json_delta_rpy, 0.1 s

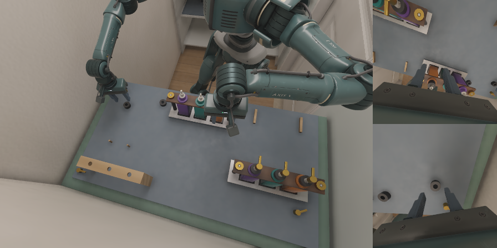R 603 -110 79, -1 0 -100, 78 -62 -1, 47. L 403 319 241, -1 0 -100, 66 -75 0, 41. Base. Camera 608 463 783, -19 -36 -91, -77 64 -9

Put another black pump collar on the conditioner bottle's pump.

{"right": {"position": {"x": -0.4, "y": -0.2, "z": -1.7}}, "left": {"position": {"x": 8.3, "y": 10.3, "z": 0.9}}}
